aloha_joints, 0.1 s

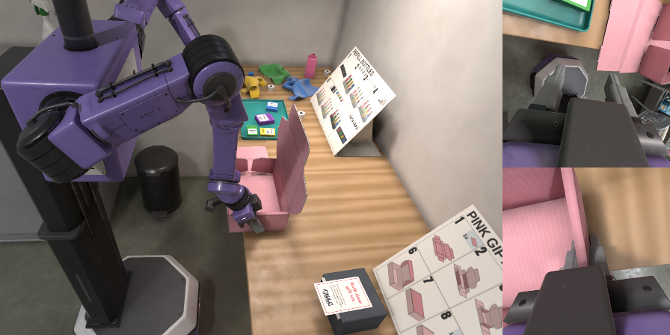R joints 121 -10 18 118 24 36 -29, 455 -112 873, 49 2 -87, 3 -100 -1, 13. L joints 166 69 -34 121 -23 -23 -18, 363 341 905, 26 -51 -82, 3 -84 54, 60. Torso joints 845. Base. Camera 341 -711 1632, 10 74 -66, 100 -6 7
[2.893, 1.208, -0.585, 2.105, -0.408, -0.407, -0.322, 0.64, 2.107, -0.177, 0.310, 2.060, 0.412, 0.631, -0.511, 0.14, 0.845, 0.000, 0.000, 0.000]

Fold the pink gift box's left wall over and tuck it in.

[2.604, 1.479, -0.325, 1.921, -0.498, -0.498, -0.336, 0.64, 2.091, -0.172, 0.305, 2.060, 0.387, 0.651, -0.506, 0.04, 0.845, 0.000, 0.000, 0.000]
